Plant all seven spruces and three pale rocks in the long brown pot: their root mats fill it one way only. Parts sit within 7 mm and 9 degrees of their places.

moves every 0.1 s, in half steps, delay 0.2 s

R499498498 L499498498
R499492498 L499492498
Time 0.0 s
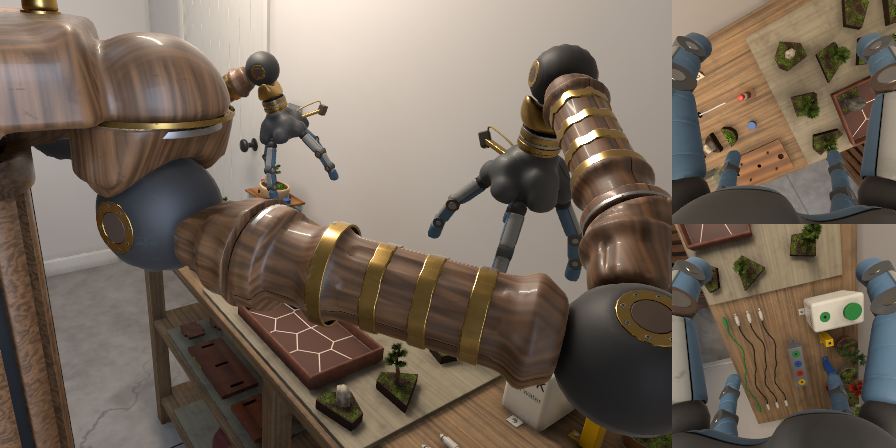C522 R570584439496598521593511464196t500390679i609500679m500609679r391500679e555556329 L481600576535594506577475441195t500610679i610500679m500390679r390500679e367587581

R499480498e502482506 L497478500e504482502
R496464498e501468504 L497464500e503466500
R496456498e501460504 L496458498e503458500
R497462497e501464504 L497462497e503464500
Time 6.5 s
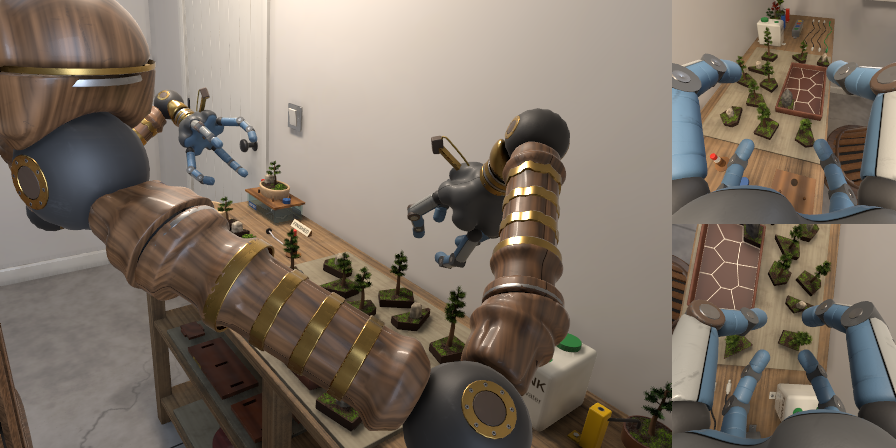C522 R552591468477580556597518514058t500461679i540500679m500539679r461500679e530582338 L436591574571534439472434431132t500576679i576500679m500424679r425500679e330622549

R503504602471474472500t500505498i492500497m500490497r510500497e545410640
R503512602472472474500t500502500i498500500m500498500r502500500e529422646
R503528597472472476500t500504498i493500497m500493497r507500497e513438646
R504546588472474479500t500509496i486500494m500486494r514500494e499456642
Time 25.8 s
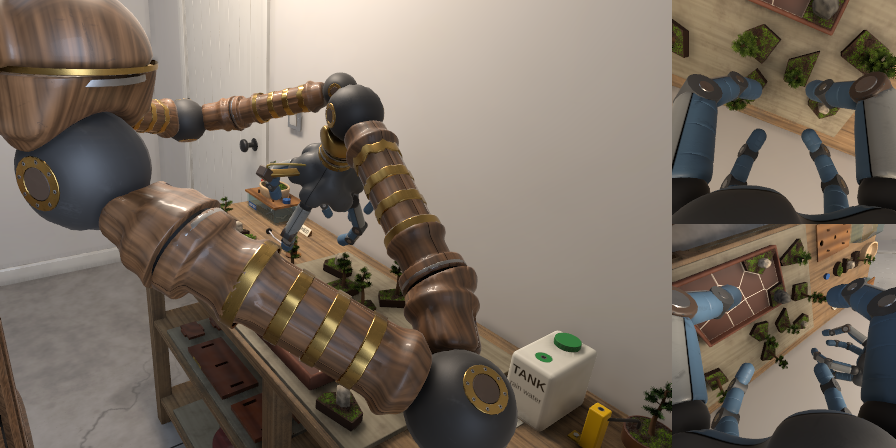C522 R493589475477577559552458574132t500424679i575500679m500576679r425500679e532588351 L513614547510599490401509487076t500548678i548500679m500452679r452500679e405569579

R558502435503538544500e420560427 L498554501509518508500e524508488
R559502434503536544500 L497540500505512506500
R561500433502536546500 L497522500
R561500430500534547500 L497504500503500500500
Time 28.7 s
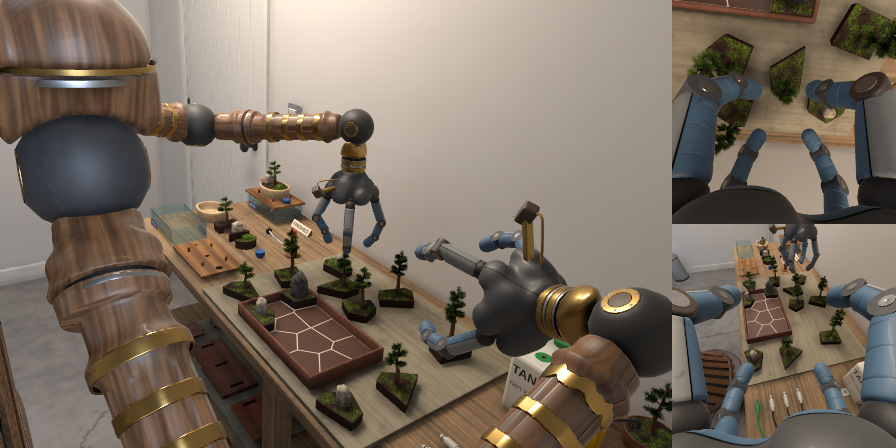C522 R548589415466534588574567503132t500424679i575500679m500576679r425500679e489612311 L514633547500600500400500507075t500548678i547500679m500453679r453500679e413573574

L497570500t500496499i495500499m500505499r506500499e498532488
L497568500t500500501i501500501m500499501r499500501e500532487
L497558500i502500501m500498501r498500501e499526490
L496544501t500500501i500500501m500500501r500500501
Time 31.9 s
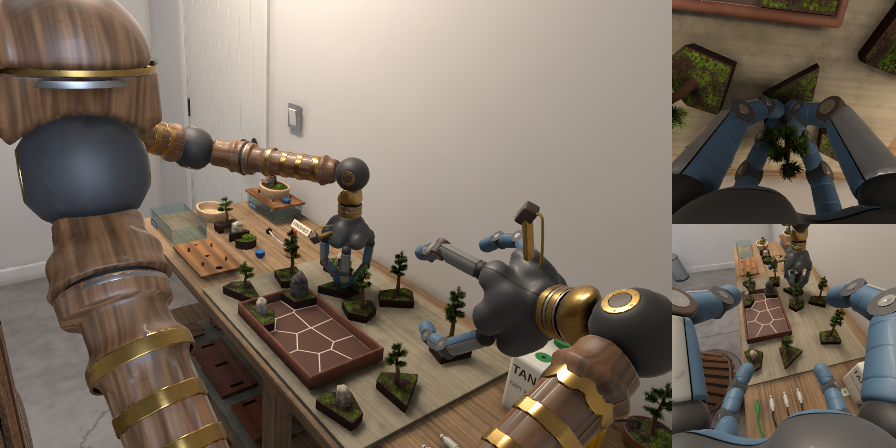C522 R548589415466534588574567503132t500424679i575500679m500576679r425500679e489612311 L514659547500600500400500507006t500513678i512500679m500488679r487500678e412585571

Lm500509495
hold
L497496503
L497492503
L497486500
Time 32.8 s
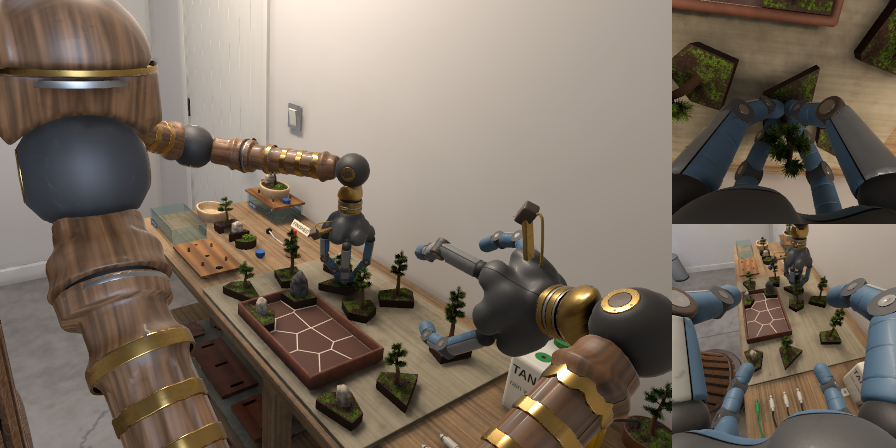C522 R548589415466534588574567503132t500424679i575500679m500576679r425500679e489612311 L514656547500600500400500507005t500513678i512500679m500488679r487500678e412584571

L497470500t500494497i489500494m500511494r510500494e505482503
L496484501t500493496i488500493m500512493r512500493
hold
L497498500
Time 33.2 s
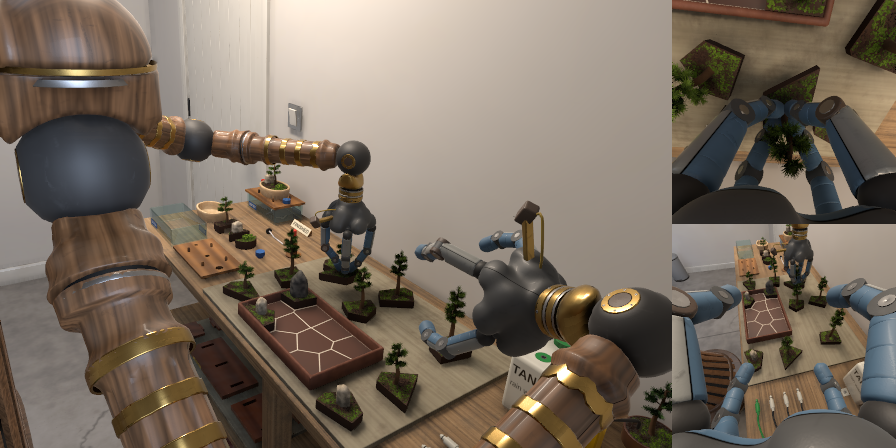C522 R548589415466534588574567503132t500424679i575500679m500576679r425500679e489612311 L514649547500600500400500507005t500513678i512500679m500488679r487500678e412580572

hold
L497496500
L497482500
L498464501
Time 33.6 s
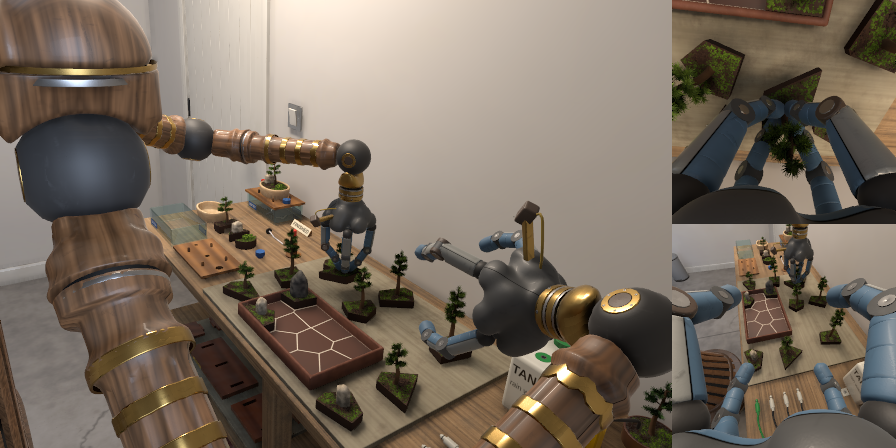C522 R548589415466534588574567503132t500424679i575500679m500576679r425500679e489612311 L513649547500600500400500507005t500513678i512500679m500488678r487500678e412579573

L497444500498500501500
L492430496e509466508
L477422485500498503500e502462512
L457424471498498504500r511501493e495470512
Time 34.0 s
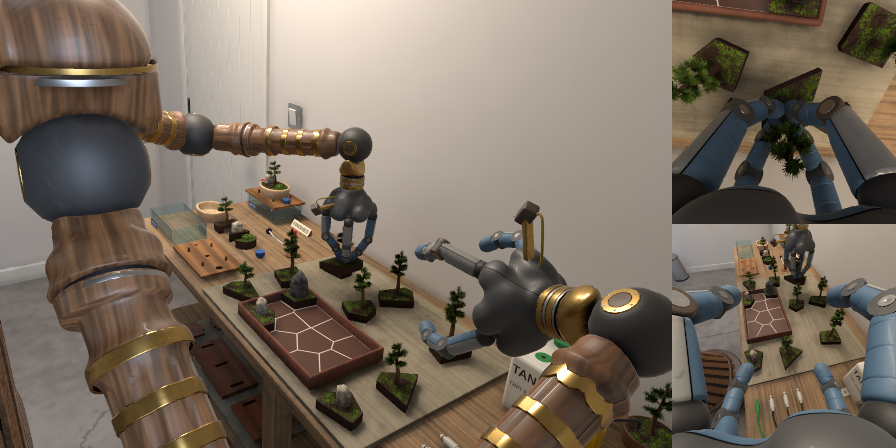C522 R548589415466534588574567503132t500424679i575500679m500576679r425500679e488612311 L513639547499600500400499507005t500513678i512500679m500488678r487500678e413577573

L438448455498498504500e480468520
L421478444500496506500e471470522
L413494437e466484518
L415498436497498505500e469472519
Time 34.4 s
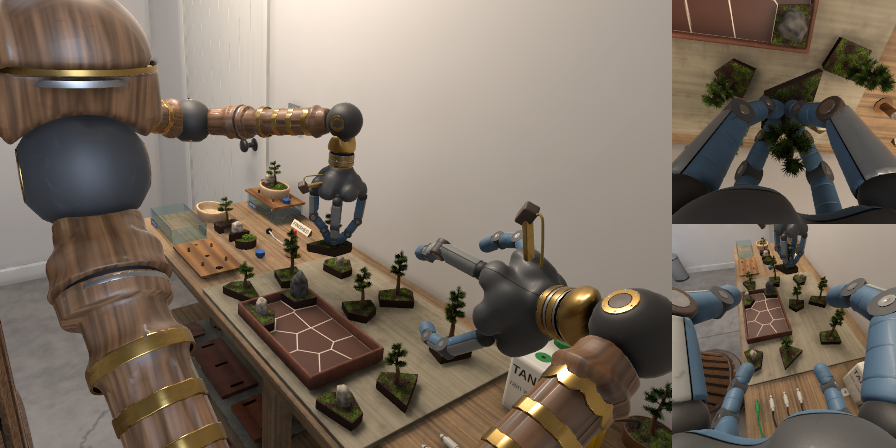C522 R548589415466534588574567503132t500424679i575500679m500576679r425500679e489612311 L501626537497600500400497505005t500513678i512500679m500488678r487500678e407567579

R498498501 L413500437497498505500e473476515
L414506439498498507500e474502509
L424528444e479524502
L437552454498498504500i488499493m499511493r511502494e479536500
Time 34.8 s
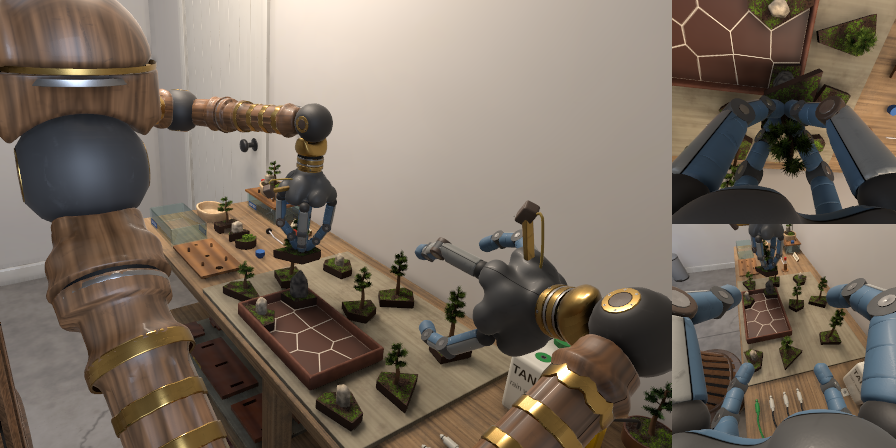C522 R549589415466534588574567503132t500424679i575500679m500576679r425500679e489612311 L484626525495600500400495503005t500513678i512500679m500489678r487500678e402563582

L459568470
L481570487
L493560498
L496546501
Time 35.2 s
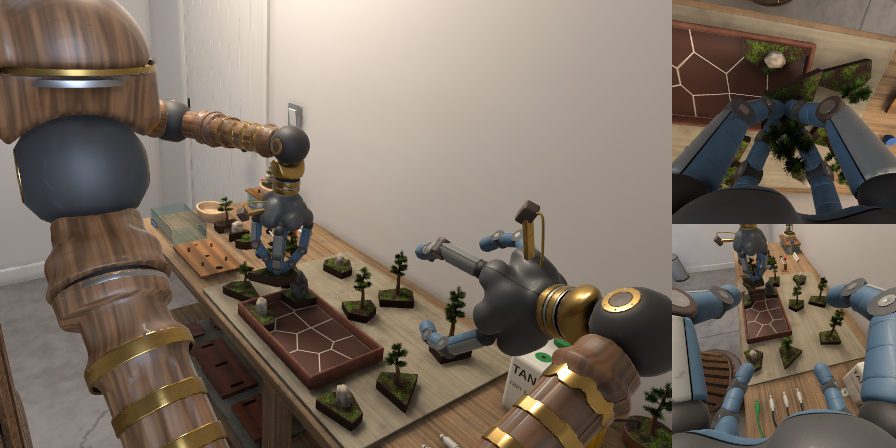C522 R549589415466534588574567503132t500424679i575500679m500576679r425500679e489612311 L473638516492600499400493502005t500513678i512500679m500489678r487500678e397570582

L497534500
L497524500
L497510500
hold
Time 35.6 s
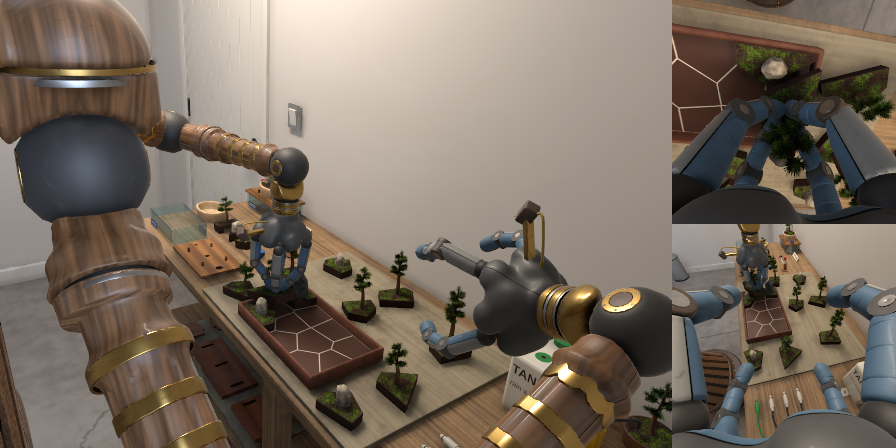C522 R549589415466534588574567503132t500424679i575500679m500576679r425500679e489611311 L473649516492600499400492502005t500513678i512500679m500489678r487500678e395578580

hold
L496500501502496499500
L496502501502490499500
L496506501502490499500e500500500
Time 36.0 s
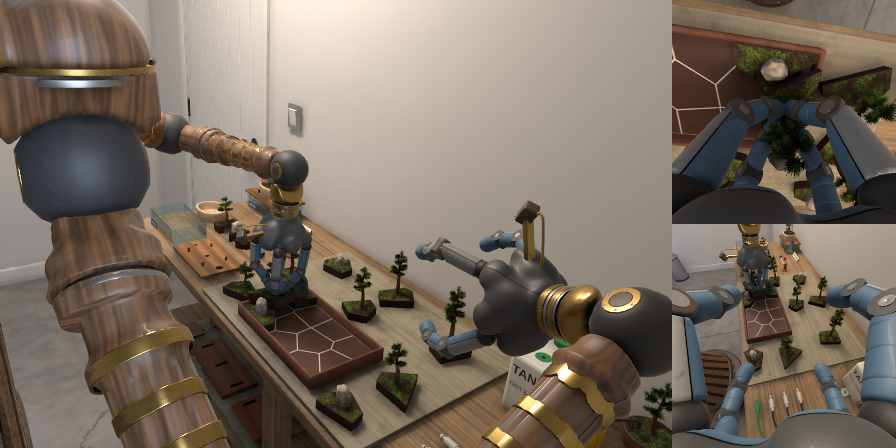C522 R549589415466534588574567503132t500424679i575500679m500576679r425500679e489612311 L473649516492600499400492502005t500513678i512500679m500489678r487500678e395578580

L497508500
L497508500
L497508500
L497508500
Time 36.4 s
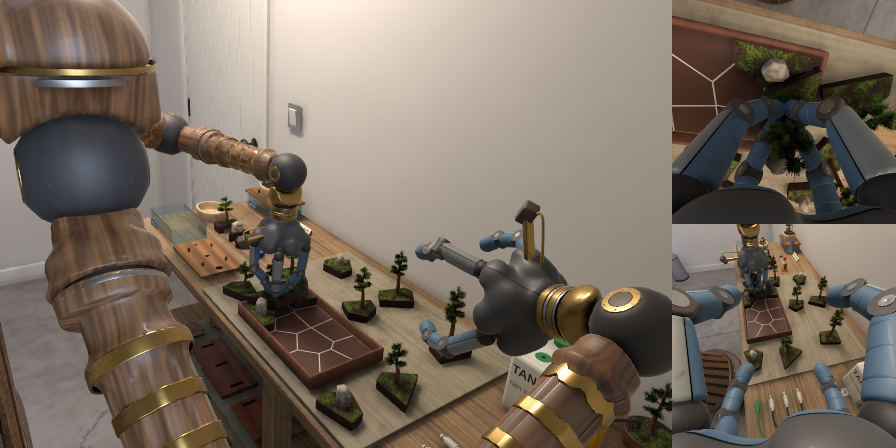C522 R549589415466534588574567503132t500424679i575500679m500576679r425500679e489611311 L472651516493600500400493497005t500513678i512500679m500489678r487500678e395578580

L497508500m498511494
L498508501
L498510501
L496510501
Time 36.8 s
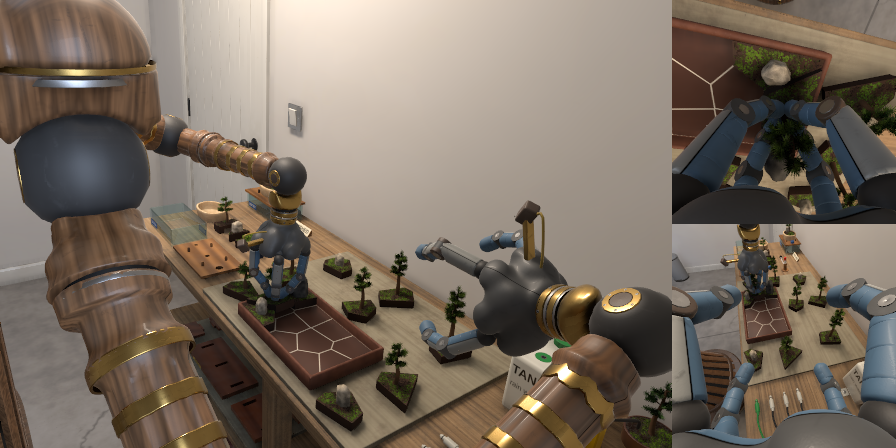C522 R549589415466534588574567503132t500424679i575500679m500576679r425500679e489612311 L472653516493600499400493497005t500513678i512500679m500488678r487500678e394580580

L496508501
L496506501
L494504500
L493502498
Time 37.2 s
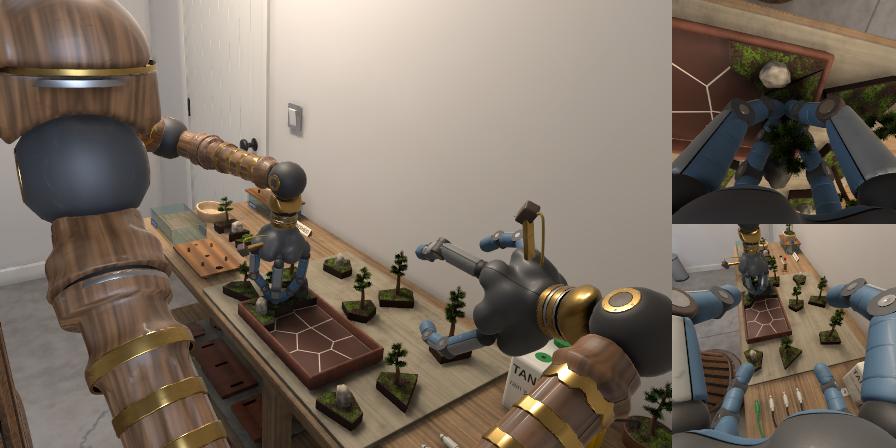C522 R549589415466534588574567503132t500424679i575500679m500576679r425500679e489611311 L472656517493600500400493497005t500513678i512500679m500488678r487500678e394581579

L494504500
L496504501
hold
hold
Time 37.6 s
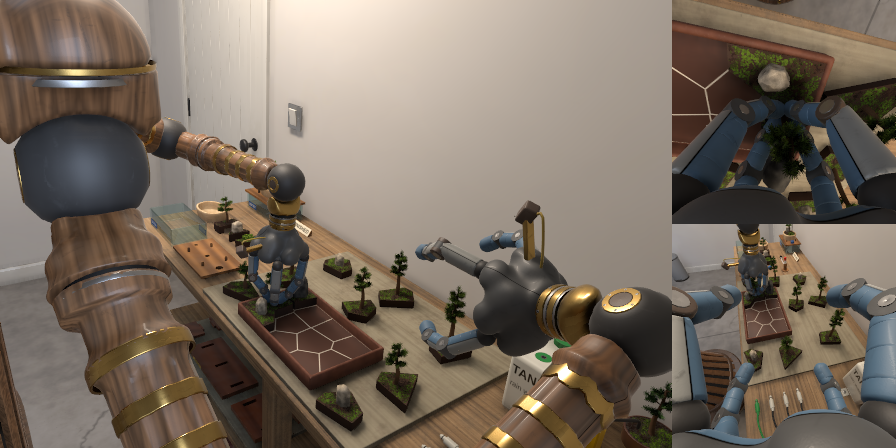C522 R549589415466534588574567503132t500424679i575500679m500576679r425500679e489611311 L472657516493600500400493497005t500513678i512500678m500488678r487500678e393581579

Lt500497498i494499496m499506497r506501497
L497498500t500500501i499500500m500501500r501500500
Lt500501500i501500500m500499500r499500500
L497498500t500501500i501500500m500498500r498500500
Lt500502499i502500499m500498499r498500499
L498496501t500503499i503500499m500497499r497500499
L500496500t500509500i510500500m500491500r491500500
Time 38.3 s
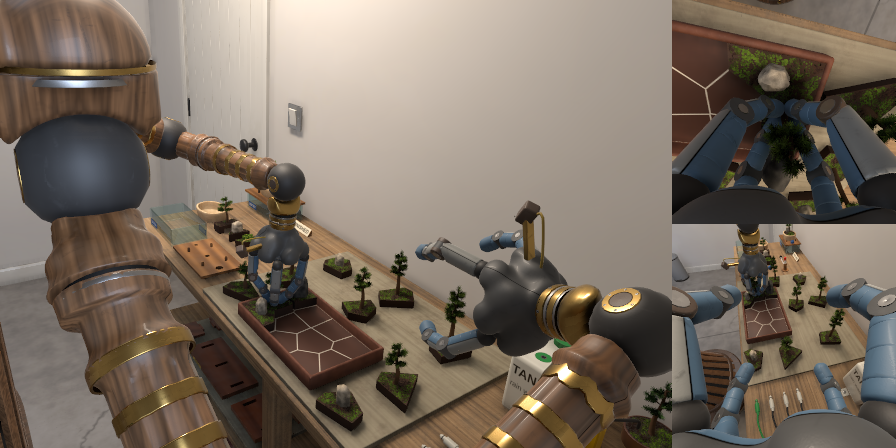C522 R549589415466534588574567503132t500424679i575500679m500576679r425500679e489612311 L472656516493600500400493497009t500515679i513500679m500486679r485500679e393581579

L502498499t500514501i515500501m500485501r486500501
Lt500515501i516500501m500484501r485500501
L500498500i512500501m500488501
L502498499
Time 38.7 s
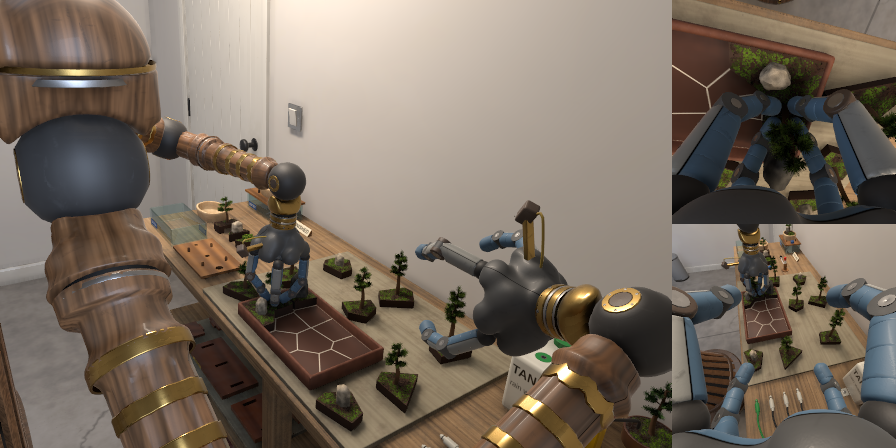C522 R549589415466534588574567503132t500424679i575500679m500576679r425500679e489611311 L472656516493600500400493497024t500523678i521500678m500479678r478500678e394581579

Li503500500
hold
hold
L502498499t500502500i503500500m500497500r497500500
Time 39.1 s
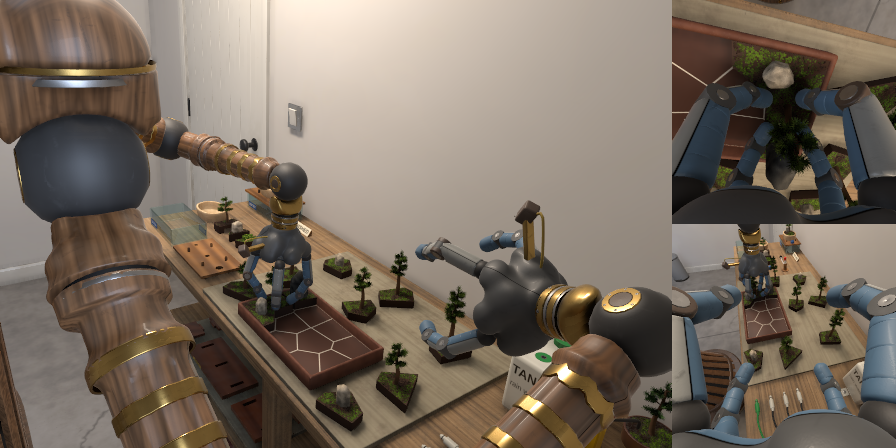C522 R549589415466534588574567503132t500424679i575500679m500576679r425500679e489611311 L473656516493600500400493497045t500533679i533500679m500468679r468500679e395581579

L506498498t500508500i508500500m500492500r491500500
L506498498t500513500i513500500m500487500r486500500
L503498497t500515500i515500500m500485500r485500500
hold
L499498498
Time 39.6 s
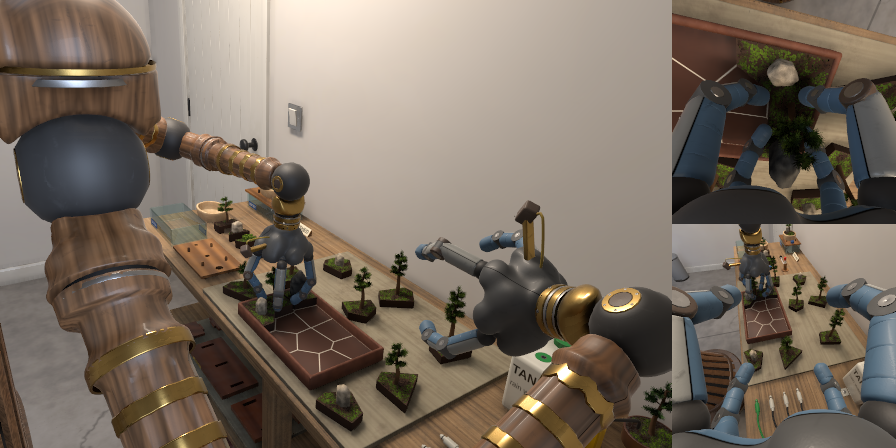C522 R549589415466534588574567503132t500424679i575500679m500576679r425500679e489611311 L474656515493600500400493497059t500540679i539500679m500461679r461500679e396581578

L500498500
L500492500
L497472500
L497450500e505474509
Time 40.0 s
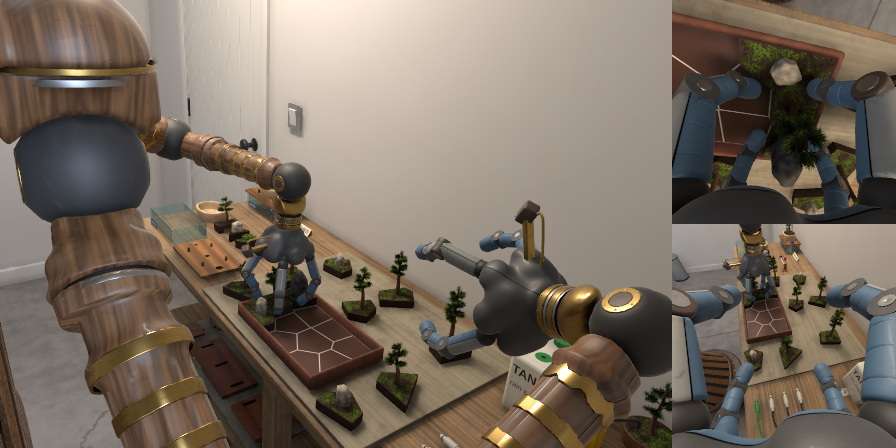C522 R549589415466534588574567503132t500424679i575500679m500576679r425500679e489611311 L475656515493600500400493497080t500550679i550500679m500451679r451500679e397581578

L498442501e506468510
L497442500e509470508
L500444500500504500500e511472507
L507446502499510498500t500498500i498500500m500502500r501500500e514470504
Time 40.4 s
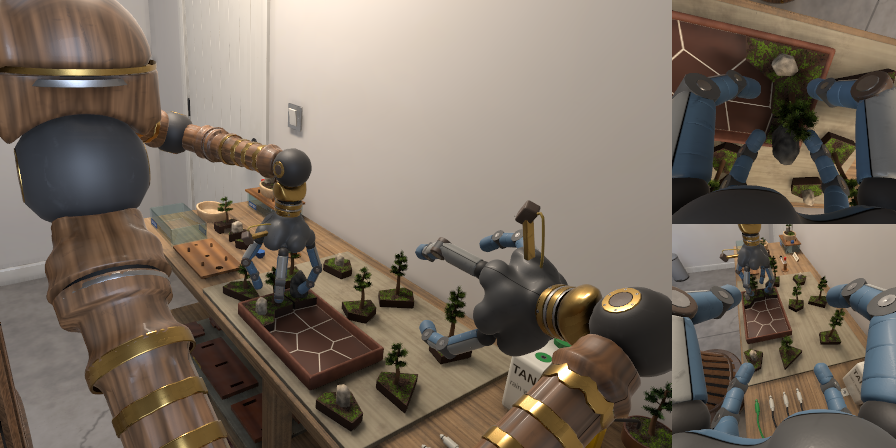C522 R549589415466534588574567503132t500424679i575500679m500576679r425500679e489612311 L475645515493600500400493497080t500550679i550500679m500450679r450500679e398575580

L525444505499516498500t500496499i495500499m500505499r504500499
L546440508500520497500t500498500i498500500m500501500r501500500
L567452509499526496500
L584468510499530496500m500499500
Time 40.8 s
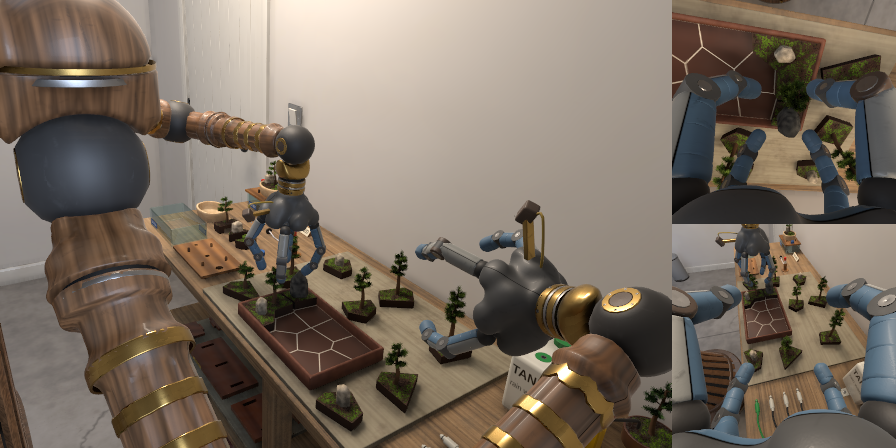C522 R549589415466534588574567503132t500424679i575500679m500576679r425500679e489611311 L478634516494600500400494504077t500548679i548500679m500452679r451500678e401569581

L591484512499530496500e566474476
L593494513499530496500e562478474
L590498513500530494500e559486471
L586500511500528494500e558488469
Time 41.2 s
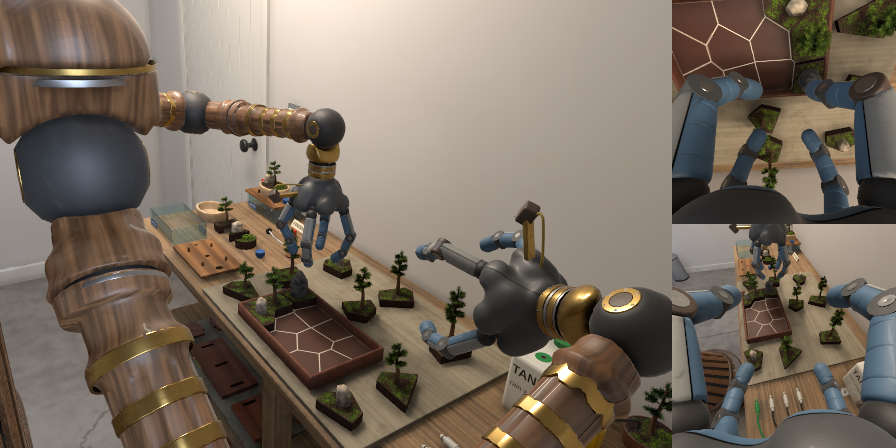C522 R549589415466534588574567503132t500424679i575500679m500576679r425500679e489611311 L496626517496600500403496526076t500548679i547500679m500452679r452500678e413563577

L574500511500522494500e549492471
L560500509500514494500e537496476
L546500508500510494500e530496480
L534500506502508496500
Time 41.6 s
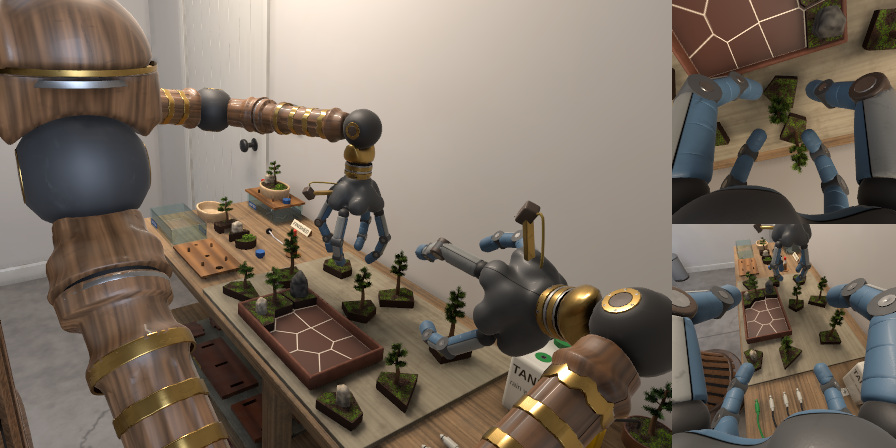C522 R549589415466534588574567503132t500424679i575500679m500576679r425500679e489612311 L516626520498600499411498545076t500548679i547500679m500452679r452500678e426560571

L515498503
hold
hold
hold
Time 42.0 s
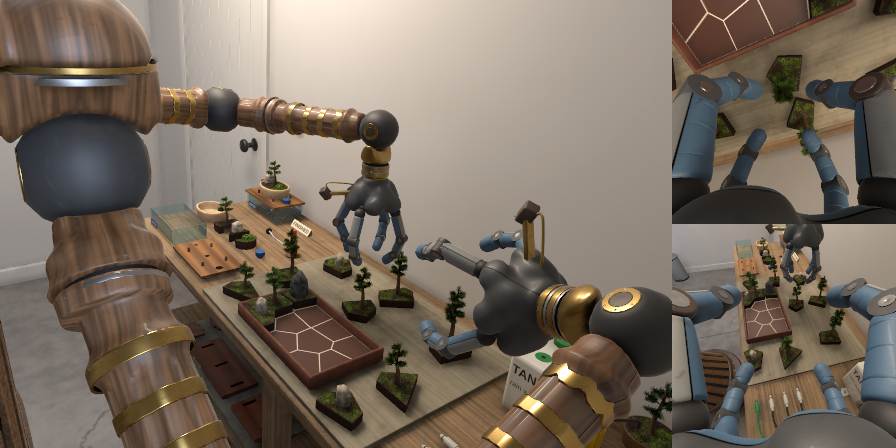C522 R549589415466534588574567503132t500424679i575500679m500576679r425500679e489611311 L524626521500600500414500550076t500548679i547500679m500452679r452500678e431559567

hold
L498522501500504500500
L498546501500508500500
L496564501
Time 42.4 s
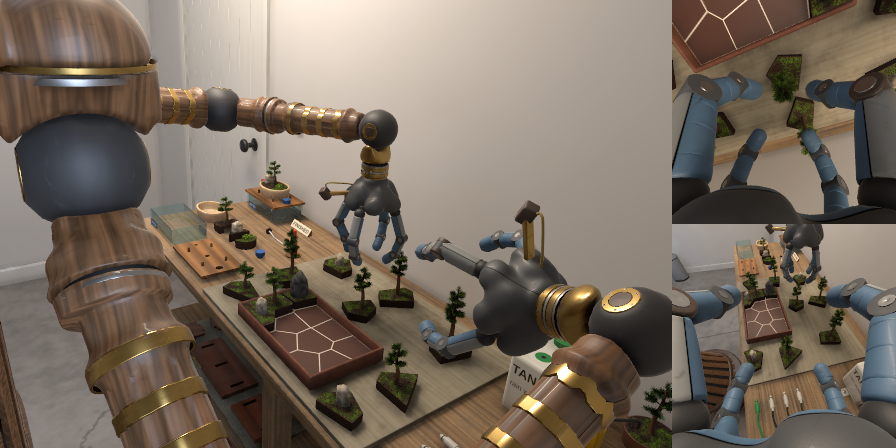C522 R549589415466534588574567503132t500424679i575500679m500576679r425500679e489611311 L524626521500600500414500550076t500548679i547500679m500452679r452500678e430559567

L496576501t500497500i498500500m500502500r502500500e501534492
L496582501t500495500i495500500m500505500r504500500
L497578500t500495500
L497566500t500495500i495500500m500505500r504500500
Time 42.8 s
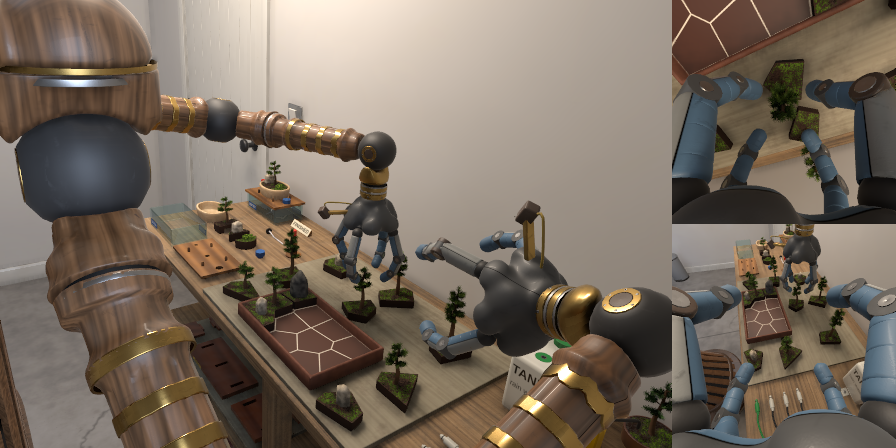C522 R549589415466534588574567503132t500424679i575500679m500576679r425500679e489611311 L524640521500600500415500553075t500547679i547500679m500452679r452500679e430565566

L496552498t500495500i495500500m500505500r504500500
L497538500t500495500i495500500m500505500r504500500
L497528500t500495500i495500500m500505500r504500500e502512493
L496512501t500495500i495500500m500505500r504500500e505502496
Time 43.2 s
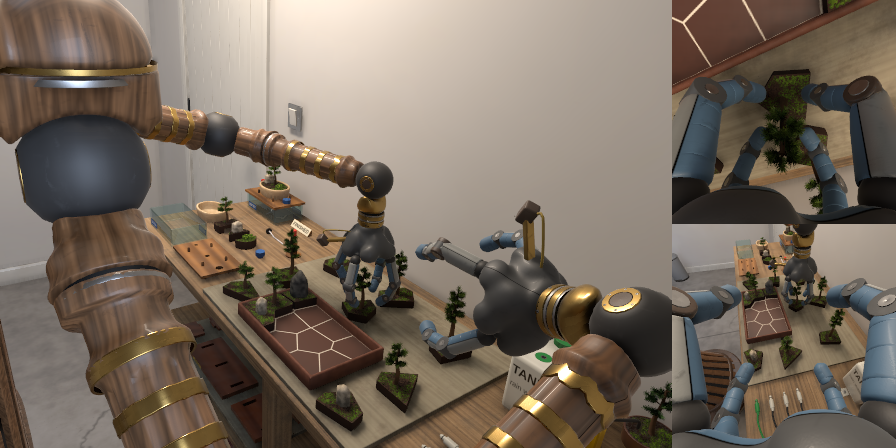C522 R549589415466534588574567503132t500424679i575500679m500576679r425500679e489611311 L524655521500600500415500553063t500541679i541500679m500458679r457500678e430574564

Lt500495500i495500500m500505500r504500500
L498498501t500495500i495500500m500505500r504500500
Lt500495500i495500500m500505500r504500500
L497498500t500495500i495500500m500505500r504500500
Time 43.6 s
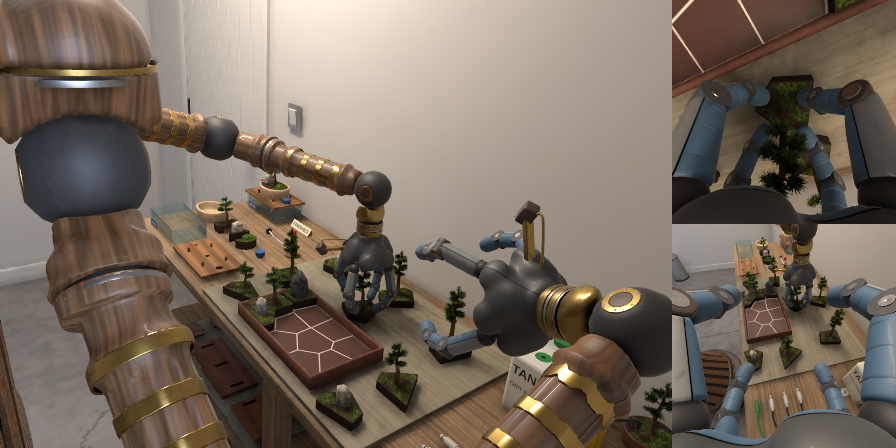C522 R549589415466534588574567503132t500424679i575500679m500576679r425500679e489612311 L524659521500600500415500553051t500534679i536500679m500464679r461500678e429575563

Lt500495500i495500500m500505500r504500500
Lt500495500i495500500m500505500r504500500
Lt500495500i495500500m500505500r504500500
Lt500495500i495500500m500505500r504500500
